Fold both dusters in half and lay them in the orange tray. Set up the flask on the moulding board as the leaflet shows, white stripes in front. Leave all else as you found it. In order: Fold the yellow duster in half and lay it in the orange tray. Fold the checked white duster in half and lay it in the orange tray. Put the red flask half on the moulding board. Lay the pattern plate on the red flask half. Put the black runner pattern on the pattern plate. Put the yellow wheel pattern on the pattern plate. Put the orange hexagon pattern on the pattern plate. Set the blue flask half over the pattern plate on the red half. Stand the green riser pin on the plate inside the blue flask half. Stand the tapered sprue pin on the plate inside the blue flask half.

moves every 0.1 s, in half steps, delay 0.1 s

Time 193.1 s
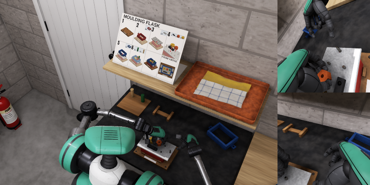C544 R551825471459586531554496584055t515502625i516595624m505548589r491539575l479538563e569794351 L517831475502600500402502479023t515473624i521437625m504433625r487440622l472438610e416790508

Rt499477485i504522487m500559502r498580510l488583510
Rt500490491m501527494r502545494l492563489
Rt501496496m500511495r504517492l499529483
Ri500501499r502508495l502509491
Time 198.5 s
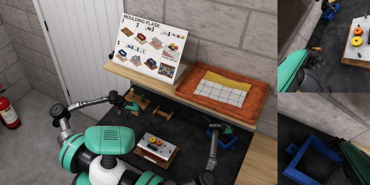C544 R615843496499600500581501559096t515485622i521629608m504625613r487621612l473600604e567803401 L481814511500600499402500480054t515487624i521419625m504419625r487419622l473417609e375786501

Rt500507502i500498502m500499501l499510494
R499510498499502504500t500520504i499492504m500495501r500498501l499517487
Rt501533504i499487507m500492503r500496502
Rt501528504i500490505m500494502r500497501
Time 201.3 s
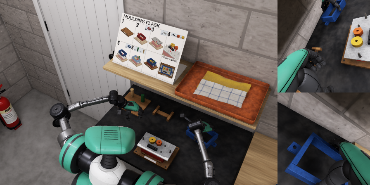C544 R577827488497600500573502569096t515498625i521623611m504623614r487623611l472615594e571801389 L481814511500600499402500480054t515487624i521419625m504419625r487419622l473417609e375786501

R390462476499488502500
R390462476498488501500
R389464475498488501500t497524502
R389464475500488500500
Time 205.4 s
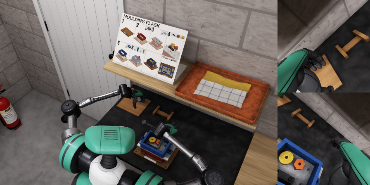C544 R531808470499600499554502584096t515465607i521629607m504630608r487631604l470624585e573785387 L489820548500600500440500420053t515487624i521419625m504419625r487418622l473417609e393785507

R597454471502500499500t500499499 L515510566501462498500
R597454465 L513510566501462498500
R594454460 L513510564500462500500
R593454457 L513510564502464501500
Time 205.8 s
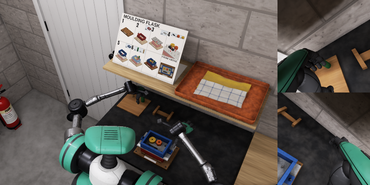C544 R549800465499600499554501584096t515464606i521629607m504630608r487631604l470624585e574784375 L491822560501600499460500408053t515487624i521419625m504419625r487418622l473417609e401785508

R589454456 L515512564502464501500
R586454453502500499500 L513512564502464501500
R568462459 L510508553500470500500
R549472466 L508506538500478500500
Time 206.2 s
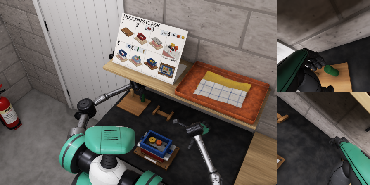C544 R569790455500600500554500584096t515464606i521629607m504630608r487631604l470624585e572782360 L494825575500600499488499401053t515487624i521419625m504419625r487418622l473417609e418785508

R526484482 L505502520502488501500
hold
R500500500
hold
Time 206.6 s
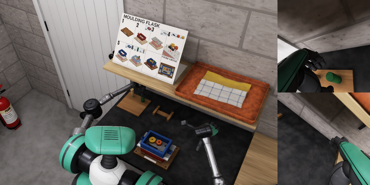C544 R574787452500600501554500584096t515464606i521629607m504630608r487631604l470624585e572782358 L495825579500600500495500400053t515487624i521419625m504419625r487418622l473417609e422785507

hold
hold
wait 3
L499510504t500494500i500506500m500506500r500506500l500506500e500498500
L498522506500498500500t500488500i500511500m500511500r500511500l500512500e501502498
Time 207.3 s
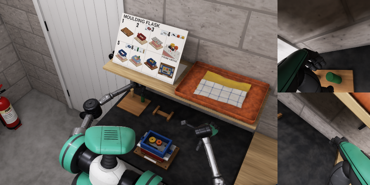C544 R573787452500600500554500584096t515464606i521629607m504630608r487631604l470624585e572782358 L495825579500600500495500400053t515487624i521419625m504419625r487418622l473417609e422785508

L498530506t500488500i500512500m500512500r500512500l500512500
L499532502t500490500i500512500m500512500r500512500l500512500
L499530502t500491500i500511500m500511500r500511500l500505500
L498526499t500492500i500505500m500506500r500506500l500505500
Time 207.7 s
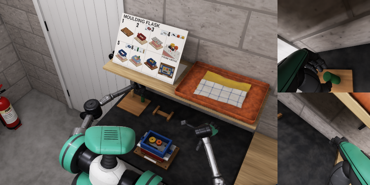C544 R573787452500600500554500584096t515464606i521629607m504630608r487631604l470624585e572782358 L495831580500600500496500400029t515476624i521432625m504432626r487431622l473430609e422786507

L498516499t500498500i500504500m500504500r500504500l500504500
Lt501497499i500502499m500501499r500505500l500507500
L500500500t501491497i500506498m500503498
Lt502484495i499508497m500504498
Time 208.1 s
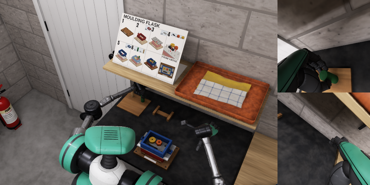C544 R573787452500600500554500584096t515464606i521629607m504630608r487631604l470624585e572782358 L495834580500600500496500400021t515473624i521437625m504437626r487440622l472438609e422788507

Lt501487496i499506498
Lt500490498m500505499r500502500l500502500
Li500507498
hold
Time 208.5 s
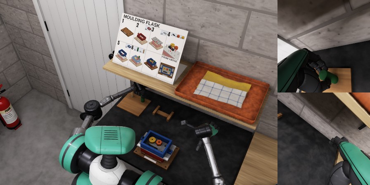C544 R573787452500600500554500584096t515464606i521629607m504630608r487631604l470624585e572782358 L495834580500600500496500400019t515471624i521437625m504437625r487442622l472440609e422788507

hold
L500486500
L502472494500502500500
L508466471500510500500
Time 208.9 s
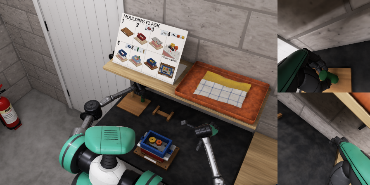C544 R573787452500600500554500584096t515464606i521629607m504630608r487631604l470624585e572782358 L495834580500600500496500400019t515471624i521438625m504437626r487444622l472441609e422788507

L516472442500520500500
L524474415500528500500
L528474400500534500500t500488496i499507498e455490504
L530472392500538500500t501486496i499508498m501505498e462488504
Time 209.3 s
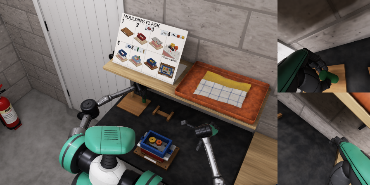C544 R573787452500600500554500584096t515464606i521629607m504630608r487631604l470624585e572782358 L498827567500600500482501402019t515471624i521438625m504437626r487444622l472441609e414786508

R500500500 L531470390498538499500t501484495i499509497e470490502
L531470390498538499500m501506497e481494501
L532468393498538499500e487490501
L530468392498538501500t501485496i500509498
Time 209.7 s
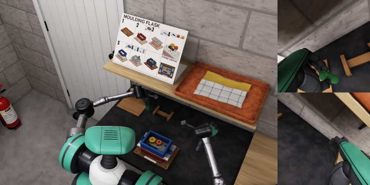C544 R573787452500600500554500584096t515464606i521629607m504630608r487631604l470624585e572782358 L504821545501600501457501410018t515471624i521438625m504437626r487444622l472441609e409784509

L530468392498538501500
L532464393498538499500
L532464393498538499500
L532466393498538501500t500488496i499507497m500505498
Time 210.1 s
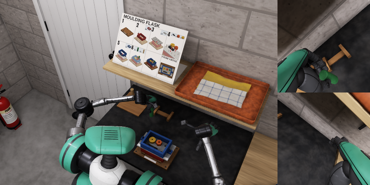C544 R573787452500600500554500584096t515464606i521629607m504630608r487631604l470624585e572782358 L510816527500600500437500422018t515471624i521438626m504437625r487444622l472441609e409783509

L532466393500536500500t501486496i499508497m500506498e526482497
L532468393500536500500t500490497i499506498m500505498e530480496
L532468393498538499500e535482495
L534472393498538501500
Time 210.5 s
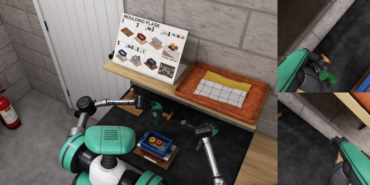C544 R573787452500600501554500584096t515464606i521629607m504630608r487631604l470624585e572781358 L516809505500600500420500440019t514471624i521438625m504437625r487444622l472441609e414780508

L534474393498538499500
L534484391500536500500
L533494397500534500500
L524514422500530500500
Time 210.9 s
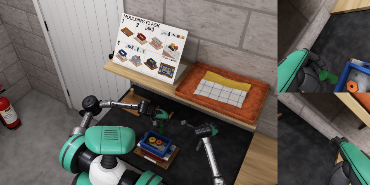C544 R573787452500600500554500584096t515464606i521629607m504630608r487631604l470624585e572782358 L523804481499600500406499466019t514471624i521438625m504437625r487444622l472441609e426778506

L515530452498522499500
L506526479498512499500t501489497
hold
hold
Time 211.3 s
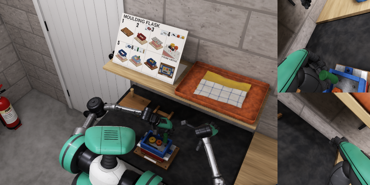C544 R573787452500600500554500584096t515464606i521629607m504630608r487631604l470624585e572782358 L526809472499600499402499479019t514471624i521438625m504437625r487444622l472441609e429780506

hold
L499510502501500498500e493500502
L501520502
L501528502501500498500
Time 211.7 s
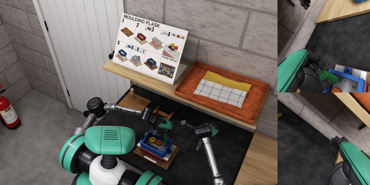C544 R573787452500600501554500584096t515464606i521629607m504630608r487631604l470624585e572782358 L526809472500600499402500479019t514471624i521438625m504437625r487444622l472441609e428781506

L499530502
L498532499
L498530499
L500524500
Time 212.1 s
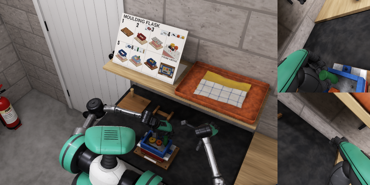C544 R573787452500600500554500584096t515464606i521629607m504630608r487631604l470624585e572782358 L526815472501600499402501479019t514471624i521438625m504437625r487444622l472441609e427783506

L500520500
L500518500
L498518499
L498512499
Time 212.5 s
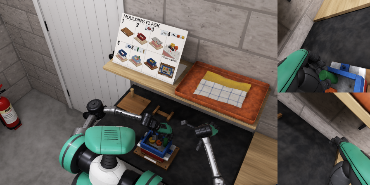C544 R573787452500600500554500584096t515464606i521629607m504630608r487631604l470624585e572782358 L526820472501600499402501479019t514471624i521438625m504437625r487444622l472441609e427786506

hold
hold
Lt501494499i500504499m500502499
L500500500t501500500i500501500m500501500
L500498500t500501500i500499500m500499500r500499500l500499500
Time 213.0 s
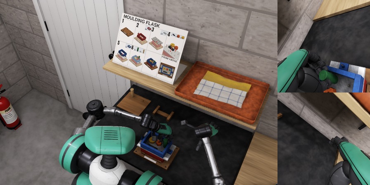C544 R573787452500600500554500584096t515464606i521629607m504630608r487631604l470624585e572782358 L526821472501600499402501479020t515472624i521437625m504437625r487444622l472441609e427786506

L500494500t500501500i500498500m500498500r500498500l500498500
L501480498t500502500i500497500m500497500r500497500l500497500
L499466504t500502500i500497500m500497500r500496500l500496500
L488464528t500508500i500491500m500491500r500487500l501490500
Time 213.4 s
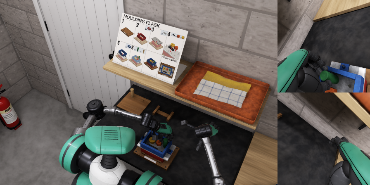C544 R573787452500600500554500584096t515464606i521629607m504630608r487631604l470624585e572782358 L526818472501600499402501479025t515474624i521434625m504434625r487441622l472438609e427785506

L477470554499500502500t500513500i500486500m500486500r500482500l500484501e464486509
L472484565i500487500m500487500e456492509
L474492557r500488500l500488500
L483498533l500492499
